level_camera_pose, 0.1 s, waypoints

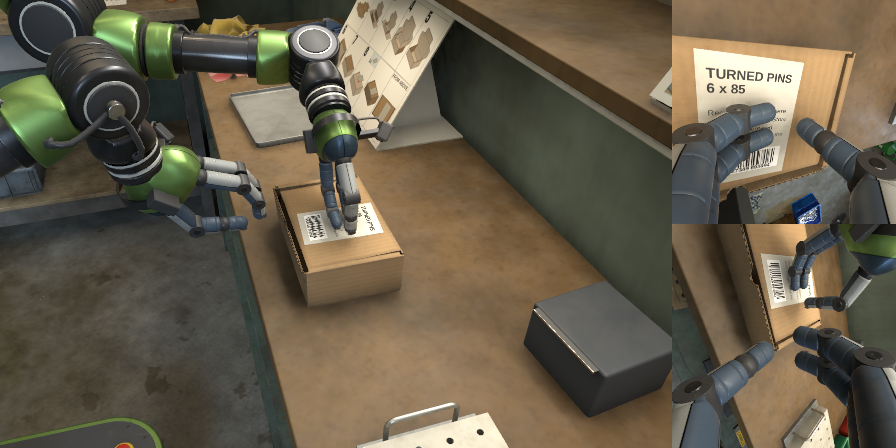R -114 402 565, 69 64 35, 67 -74 5, 16, tips 0 -17 146, 12 16 146, -12 16 147. L 13 469 642, 14 91 -38, 24 -40 -88, 17, tips 0 19 146, 12 -15 146, -12 -15 146. Base. Camera 554, 0 60 80, 100 0 0
R471601391569564535567426505016t500500500i500500500m500500500 L503617410514591462524460412017t500500500i500500500m500500500 B500500500

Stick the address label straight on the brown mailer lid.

R471601391568564536567426504016m500499499 L502619410513592462524460412027i500492503m500487504 B500500501
